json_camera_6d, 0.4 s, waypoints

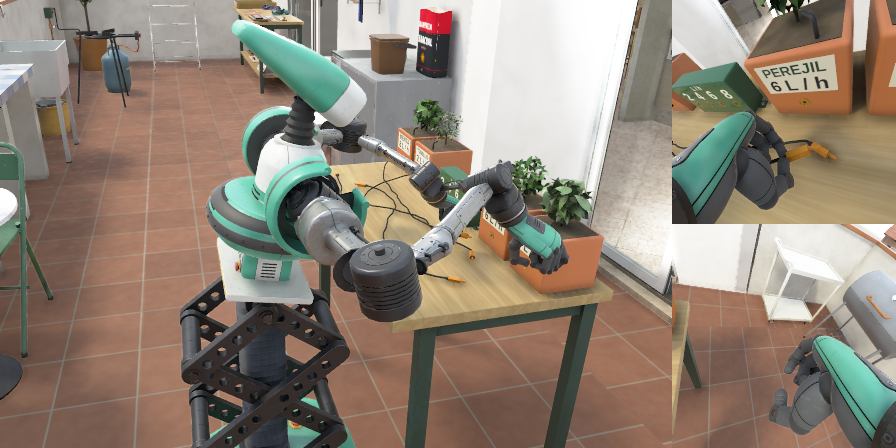R 390 89 1170, 6 80 59, 94 16 -31, 12, tips 17 28 106, 17 66 108, 7 44 74, -10 40 66, -21 39 59. L 327 34 1625, 14 95 29, -63 31 -72, 0, tips 16 -38 106, 19 -52 108, 7 -45 62, -10 -43 55, -22 -42 50. Base. Camera 758, 1 -91 -42
{"right": {"position": [0.390, 0.089, 1.170], "rotation": [0.348, -0.572, 0.743, 0.936, 0.164, -0.312], "gripper": 0.012, "thumb": [0.017, 0.028, 0.106], "index": [0.017, 0.066, 0.108], "middle": [0.007, 0.044, 0.074], "ring": [-0.010, 0.040, 0.066], "little": [-0.021, 0.039, 0.059]}, "left": {"position": [0.327, 0.034, 1.625], "rotation": [0.768, 0.079, -0.636, -0.625, 0.309, -0.717], "gripper": 0.000, "thumb": [0.016, -0.038, 0.106], "index": [0.019, -0.052, 0.108], "middle": [0.007, -0.045, 0.062], "ring": [-0.010, -0.043, 0.055], "little": [-0.022, -0.042, 0.050]}, "base": [0.000, 0.000, 0.000]}

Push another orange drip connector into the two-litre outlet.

{"right": {"position": [0.389, 0.089, 1.170], "rotation": [0.358, -0.572, 0.738, 0.932, 0.168, -0.322], "gripper": 0.012, "thumb": [0.017, 0.028, 0.106], "index": [0.018, 0.067, 0.107], "middle": [0.007, 0.044, 0.074], "ring": [-0.010, 0.040, 0.066], "little": [-0.021, 0.039, 0.059]}, "left": {"position": [0.287, -0.006, 1.705], "rotation": [0.920, -0.020, -0.391, -0.355, 0.373, -0.857], "gripper": 0.001, "thumb": [0.021, -0.060, 0.091], "index": [0.024, -0.031, 0.092], "middle": [0.007, -0.045, 0.063], "ring": [-0.011, -0.043, 0.055], "little": [-0.021, -0.041, 0.051]}, "base": [0.000, 0.000, 0.000]}
